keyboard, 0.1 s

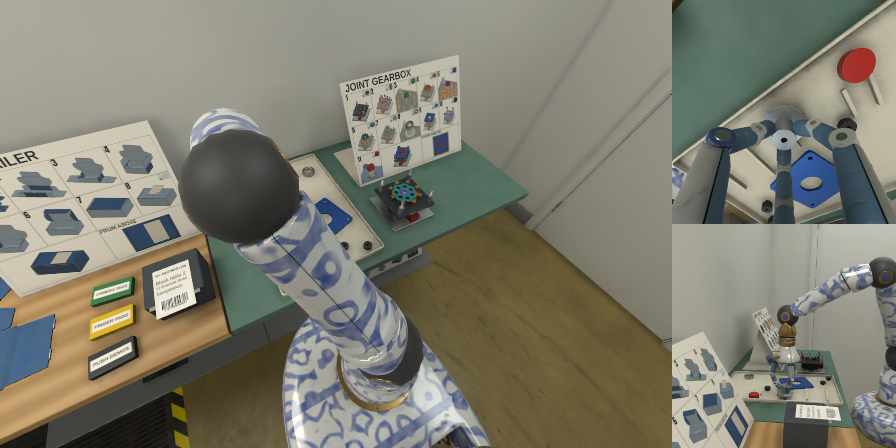R -176 564 439, 0 100 0, 60 0 80, 24, tips 0 -20 146, 17 10 147, -17 10 147. Base. Camera 613, 0 80 60, 100 0 0

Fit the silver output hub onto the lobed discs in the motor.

> x17 thumb 0 3 -1 index -2 -2 -1 middle 2 -2 -1
